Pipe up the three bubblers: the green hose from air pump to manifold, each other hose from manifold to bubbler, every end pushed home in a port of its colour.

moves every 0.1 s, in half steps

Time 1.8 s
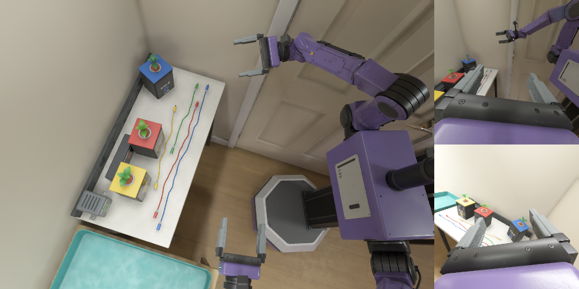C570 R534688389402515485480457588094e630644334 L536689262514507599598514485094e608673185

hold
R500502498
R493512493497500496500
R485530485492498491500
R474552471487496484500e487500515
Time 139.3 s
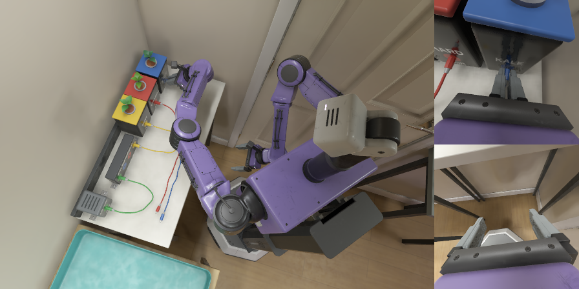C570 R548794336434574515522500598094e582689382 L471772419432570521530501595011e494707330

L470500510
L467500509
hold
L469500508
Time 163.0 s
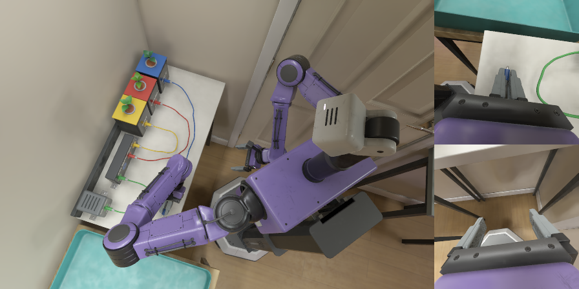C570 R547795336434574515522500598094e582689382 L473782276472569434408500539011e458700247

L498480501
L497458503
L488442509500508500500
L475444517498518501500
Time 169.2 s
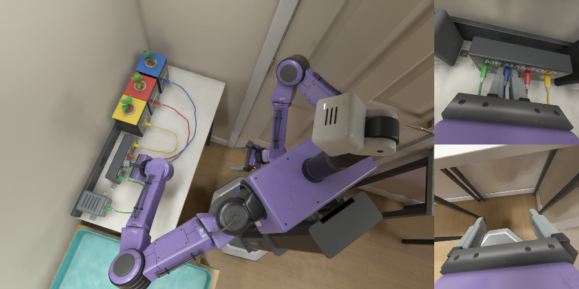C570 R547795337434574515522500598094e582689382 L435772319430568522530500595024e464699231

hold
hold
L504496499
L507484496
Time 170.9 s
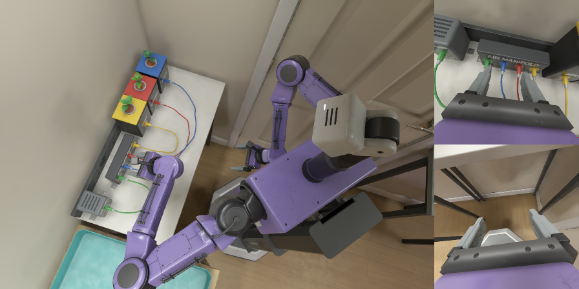C570 R547795336434574515522500598094e582689382 L445760319431569521529500596064e467700226

L564462556493494481512
L574456563494492479500
L579454564494492477500e458448610
L578454562494492477500e468452606
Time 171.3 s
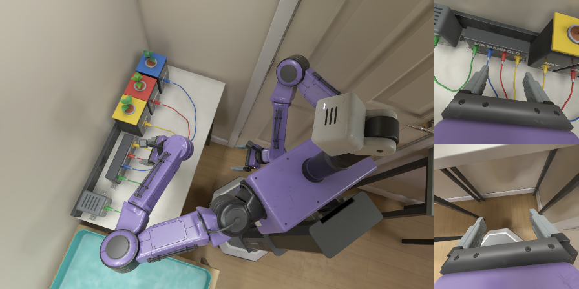C570 R547795337434574515522500598094e582689382 L458752329440578516525500597075e459693243

L573458557494494479500
L560466546495496483500
L542476534496496486500
L523486519
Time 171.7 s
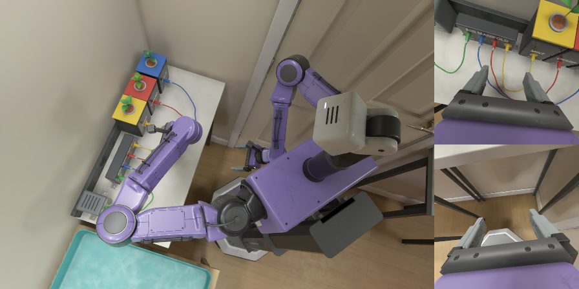C570 R547795337434574515522500598094e582689382 L468746337448584511522500598075e456686258

hold
L502498501
hold
hold
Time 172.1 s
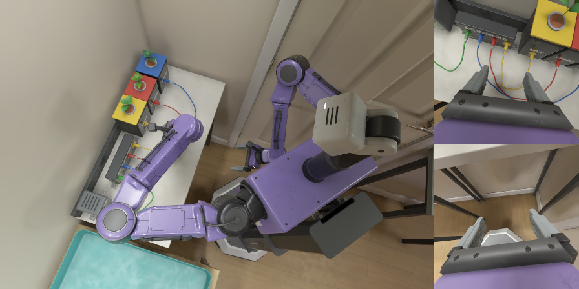C570 R547795336434574515522500598094e582689382 L468746338448585511521500598075e456685260

hold
hold
hold
L500500500
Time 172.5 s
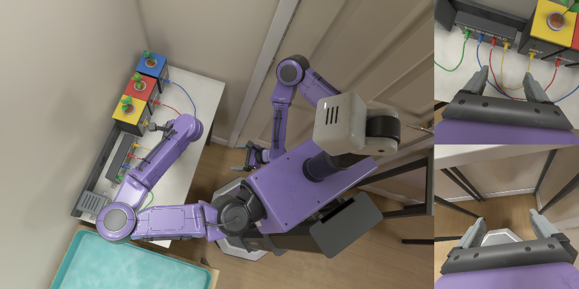C570 R547795337434574515522500598094e582689382 L468746338448585511521500598075e456685260

hold
hold
hold
hold
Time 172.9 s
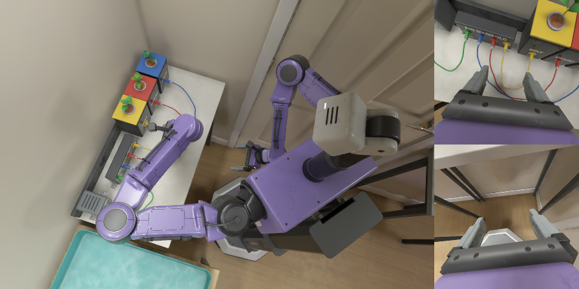C570 R547795336434574515522500598094e582689382 L468746338448585511521500598075e456685260

done
